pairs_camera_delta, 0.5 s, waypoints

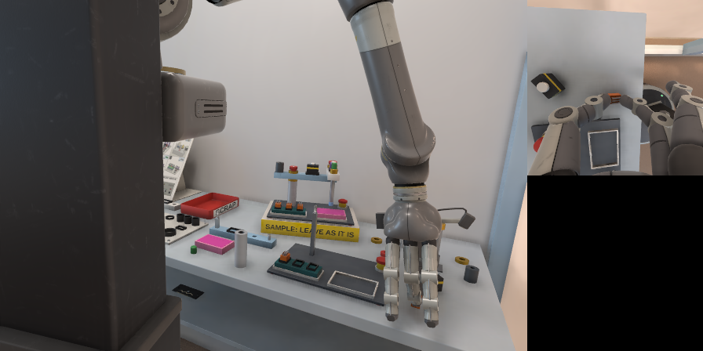R 293 222 629, 8 100 2, -51 5 -86, 14, tips 0 -19 174, 30 93 177, 0 18 177, -30 94 177. Base. Camera 385, 4 -98 -21

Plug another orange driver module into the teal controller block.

position x=+4 y=+15 z=+2 rotation rx=+0.2 ry=+0.1 rz=-0.5 grip=-14 thumb thumb_x=+0 thumb_y=+7 thumb_z=-3 index index_x=+0 index_y=-1 index_z=+0 middle middle_x=+0 middle_y=-11 middle_z=-4 ring ring_x=+0 ring_y=-2 ring_z=+0 | base forward=+0 left=+0 turn_left=+0.0
